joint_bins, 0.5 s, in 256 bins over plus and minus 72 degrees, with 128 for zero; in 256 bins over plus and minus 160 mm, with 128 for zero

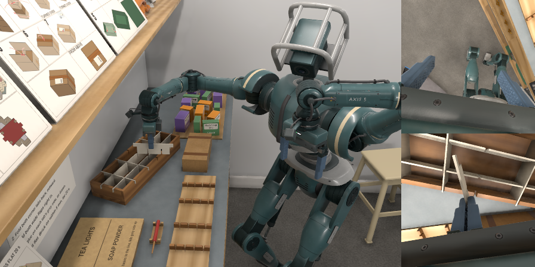R joints 79 71 -73 98 -96 97 63, 448 -415 138, 3 -5 -100, -61 -80 2, 2. L joints -14 134 41 114 137 -89 45, 340 241 343, 0 0 -100, 0 -100 0, 110. Torso joints 333. Base. Camera 1071 782 943, -51 -70 -49, -80 60 -3

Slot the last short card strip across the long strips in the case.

128 130 125 109 125 123 145 0 128 128 128 128 128 128 128 255 129 128 128 128
